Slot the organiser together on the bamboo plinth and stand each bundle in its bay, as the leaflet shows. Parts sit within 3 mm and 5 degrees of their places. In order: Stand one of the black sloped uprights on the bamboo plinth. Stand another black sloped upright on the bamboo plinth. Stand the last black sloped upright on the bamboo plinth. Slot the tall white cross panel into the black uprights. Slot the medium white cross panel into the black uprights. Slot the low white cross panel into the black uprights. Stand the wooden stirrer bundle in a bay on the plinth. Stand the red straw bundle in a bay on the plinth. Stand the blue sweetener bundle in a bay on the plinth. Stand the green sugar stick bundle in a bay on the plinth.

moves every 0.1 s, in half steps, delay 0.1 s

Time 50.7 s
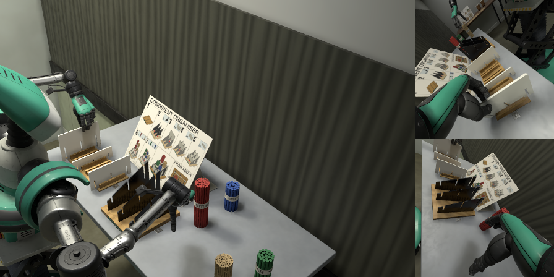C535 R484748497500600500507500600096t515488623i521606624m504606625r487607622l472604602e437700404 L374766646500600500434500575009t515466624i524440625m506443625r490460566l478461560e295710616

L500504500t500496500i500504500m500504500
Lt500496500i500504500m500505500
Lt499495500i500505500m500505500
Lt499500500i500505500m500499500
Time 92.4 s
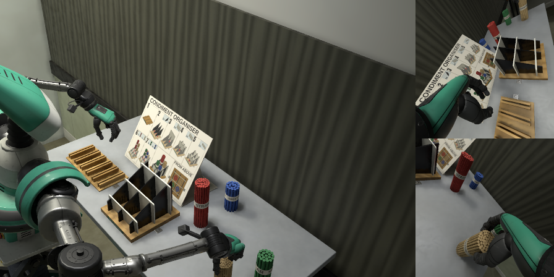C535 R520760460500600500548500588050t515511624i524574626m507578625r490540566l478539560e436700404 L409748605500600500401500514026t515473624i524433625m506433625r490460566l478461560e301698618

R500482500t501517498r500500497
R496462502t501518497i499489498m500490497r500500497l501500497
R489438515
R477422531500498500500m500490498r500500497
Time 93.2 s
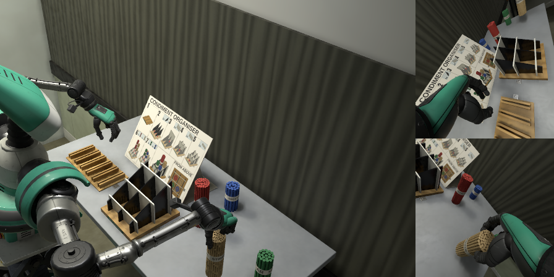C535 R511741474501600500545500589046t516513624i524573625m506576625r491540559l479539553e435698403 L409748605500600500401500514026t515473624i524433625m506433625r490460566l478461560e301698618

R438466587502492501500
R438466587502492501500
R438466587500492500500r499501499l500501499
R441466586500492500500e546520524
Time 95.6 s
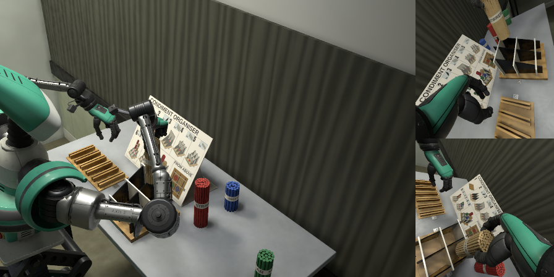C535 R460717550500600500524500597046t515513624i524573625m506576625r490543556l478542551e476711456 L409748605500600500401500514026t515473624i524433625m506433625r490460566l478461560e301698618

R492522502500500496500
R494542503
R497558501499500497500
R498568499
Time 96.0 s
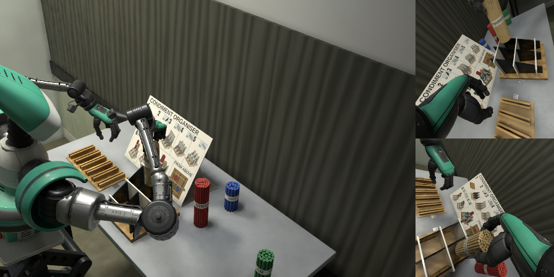C535 R459724550502600500524500597046t515513624i524573625m506576625r490543556l478542551e475714454 L409748605500600500401500514026t515473624i524433625m506433625r490460566l478461560e301698618

R498572499
R500572500
R500572500
R500572500e491516479
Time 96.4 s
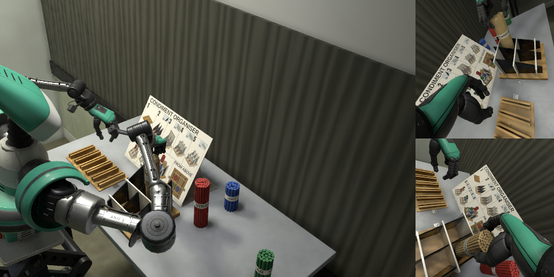C535 R459740550503600499524500597046t515513624i524573625m506576625r490543556l478542551e474719449 L409748605500600500401500514026t515473624i524433625m506433625r490460566l478461560e301698618

R498568499e492514482
R500550500e494512487
R500532500
R500514500
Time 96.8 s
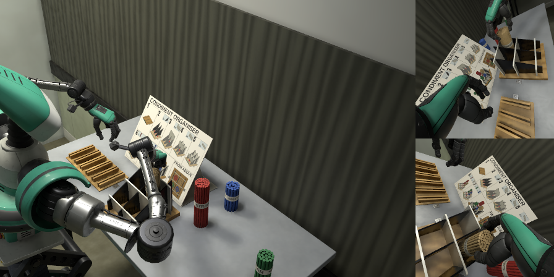C535 R459752550502600499524500597046t515513624i524573625m506576625r490543556l478542551e472722447 L409748605500600500401500514026t515473624i524433625m506433625r490460566l478461560e301698618

R498506499t502519497i498490498m501490497
hold
R500500500
hold
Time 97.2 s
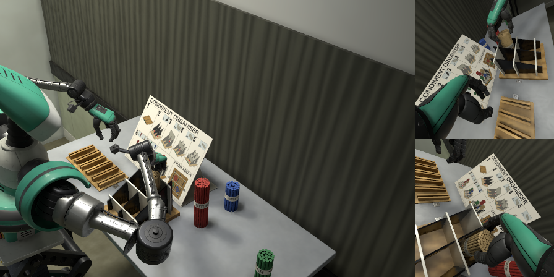C535 R459754550503600499524500597046t516513624i524573625m507576625r490543556l478542551e472722446 L409748605500600500401500514026t515473624i524433625m506433625r490460566l478461560e301698618

hold
hold
R499502497
R499506497
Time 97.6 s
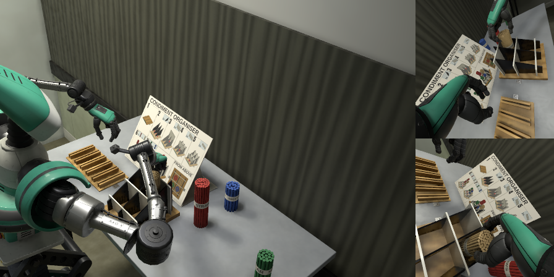C535 R459754550503600499524500597046t516513624i523573625m507576625r490543556l478542551e472722446 L409748605500600500401500514026t515473624i524433625m506433625r490460566l478461560e301698618

R499508497
R499508497
hold
hold
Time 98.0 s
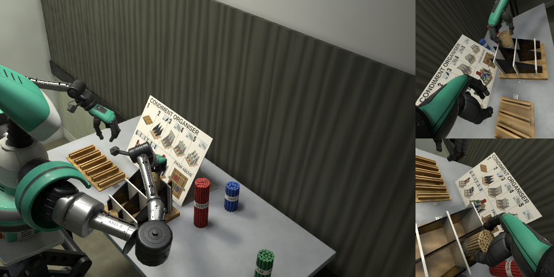C535 R459756550503600499524500597046t516513624i523573625m507576625r490543556l478542551e472723445 L409748605500600500401500514026t515473624i524433625m506433625r490460566l478461560e301698618

hold
Rt501514498i499492498m500493498
Rt500505500i500497500m500498500
Rt500499500i500501500m500501500
Rt500499500i500502500m500502500
Rt500499500i500502500m500502500
R500502500t500498500i500502500m500502500
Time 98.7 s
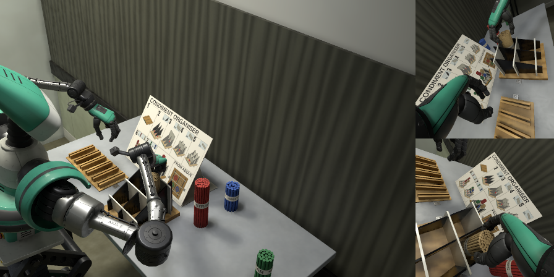C535 R459756550503600499524500597050t516511624i524575625m507578625r490543556l478542551e472723445 L409748605500600500401500514026t515473624i524433625m506433625r490460566l478461560e301698618

Rt500495500i500507500m500506500r500499501l500499501
Rt500494500i500511500m500508500r500500503l500500503
Rt500497500r500499504l500499503
Rm499503500r500497505l501498506
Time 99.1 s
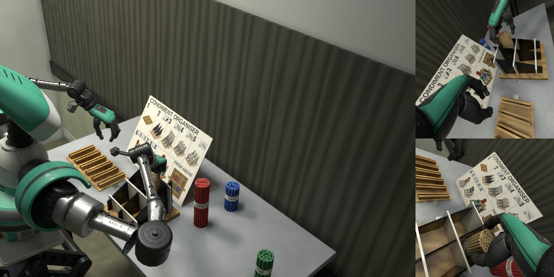C535 R459756550503600499524500597064t516506624i524585625m507585625r490543559l478541553e472723445 L409748605500600500401500514026t515473624i524433625m506433625r490460566l478461560e301698618

Rt499501500m499501500r500498506
Rl500500503
Rr500501503l500500502
Rr500500502
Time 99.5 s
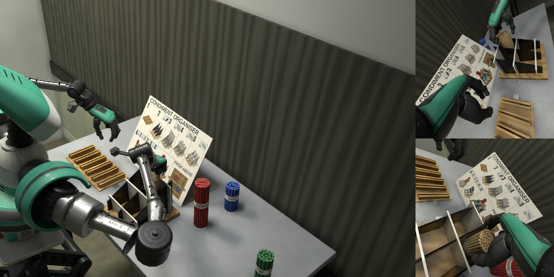C535 R459756550503600499524500597064t515507624i524586625m506586625r490541565l478539559e472723445 L409748605500600500401500514026t515473624i524433625m506433625r490460566l478461560e301698618

hold
R500496500t500498500i500503500m500503500l501500501
R500486500t500494500i500506500m500506500
R503470499t500495500
R509448496500502500500
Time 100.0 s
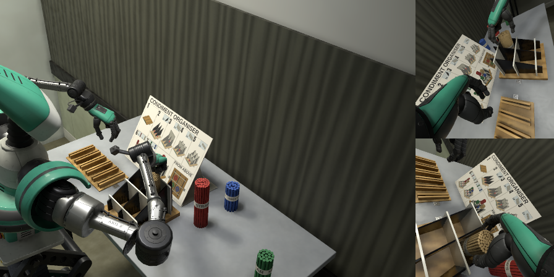C535 R459753550503600499524500597074t515503624i524591625m506591625r490540566l479539559e472722446 L409748605500600500401500514026t515473624i524433625m506433625r490460566l478461560e301698618

R522434494500506500500
R550444490499510502500
R576464484501516503500
R591484479501520503500
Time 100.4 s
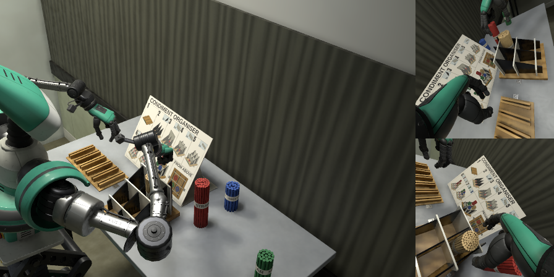C535 R469742548502600499532500595075t515502624i524592625m506592625r490540566l479539559e472718444 L409748605500600500401500514026t515473624i524433625m506433625r490460566l478461560e301698618

R596496477500522500500
R598500478500522500500
R595502479502520501500
R591502479502520501500
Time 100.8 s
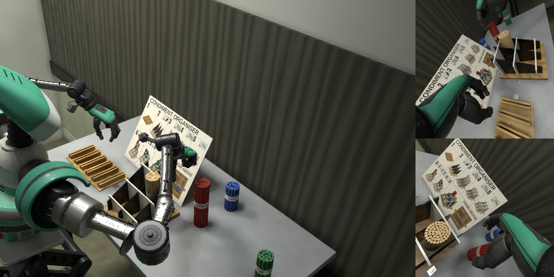C535 R490742543500600500546500589075t515502624i524592625m506592625r490540566l479539559e471717440 L409748605500600500401500514026t515473624i524433625m506433625r490460566l478461560e301698618

R583502481500518500500e499492495
R559500486500514500500
R535498492501508498500
R516500496501504498500
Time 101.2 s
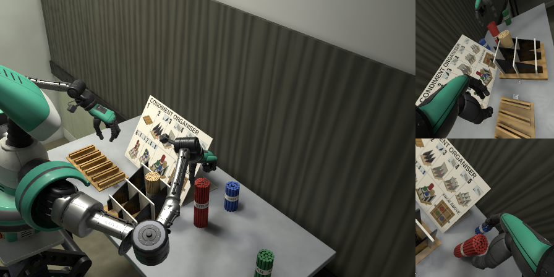C535 R503742539500600500555500584075t515502624i524592625m506592625r490540566l479539559e471716440 L409748605500600500401500514026t515473624i524433625m506433625r490460566l478461560e301698618

R508500498
hold
hold
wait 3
R497510501t500505500i500495500m500495500
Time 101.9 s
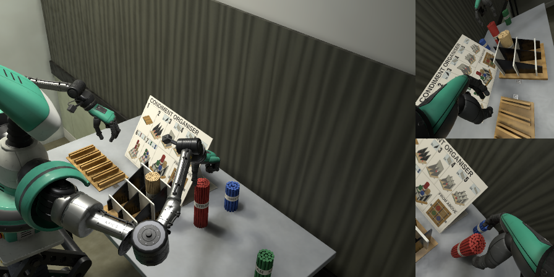C535 R504742539500600500556500583075t515502624i524592625m506592625r490540566l479539559e470716440 L409748605500600500401500514026t515473624i524433625m506433625r490460566l478461560e301698618

R496522502
R497538501t500505500i500495500m500495500
R500546500t500505500i500495500m500495500
R500540500t500504500i500495500m500495500
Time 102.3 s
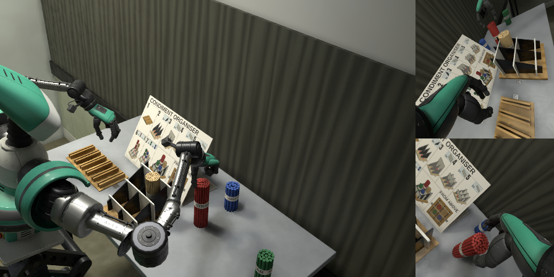C535 R504748539500600500556500583065t515507624i524587625m506587625r490540566l479539559e470718439 L409748605500600500401500514026t515473624i524433625m506433625r490460566l478461560e301698618

R500528500t500504500i500495500m500495500
R500514500t500504500i500495500m500495500
Rt500504500i500495500m500495500
Rt500504500i500495500m500495500
